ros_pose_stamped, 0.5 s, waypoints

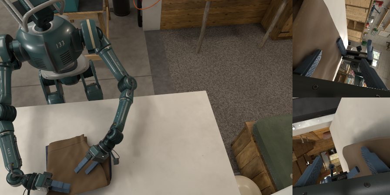R 714 -36 95, 39 87 -31, -13 -28 -95, 84. L 656 39 93, 44 -84 -33, 14 -30 94, 83. Base. Camera 1024 226 1086, -55 17 -82, 29 96 0
right_pose: {position: {x: 0.7136, y: -0.0360, z: 0.0954}, orientation: {x: -0.792, y: 0.169, z: -0.122, w: 0.574}}
right_gripper: {position: 0.0841}
left_pose: {position: {x: 0.6559, y: 0.0389, z: 0.0931}, orientation: {x: 0.793, y: 0.189, z: 0.141, w: 0.562}}
left_gripper: {position: 0.0829}
base: {forward: 0.0000, left: 0.0000, turn_left: 0.000}

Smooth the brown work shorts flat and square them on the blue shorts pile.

right_pose: {position: {x: 0.7134, y: -0.0330, z: 0.1309}, orientation: {x: -0.792, y: 0.170, z: -0.121, w: 0.574}}
right_gripper: {position: 0.0842}
left_pose: {position: {x: 0.6546, y: 0.0411, z: 0.1207}, orientation: {x: 0.795, y: 0.190, z: 0.139, w: 0.559}}
left_gripper: {position: 0.0838}
base: {forward: 0.0000, left: 0.0001, turn_left: 0.000}
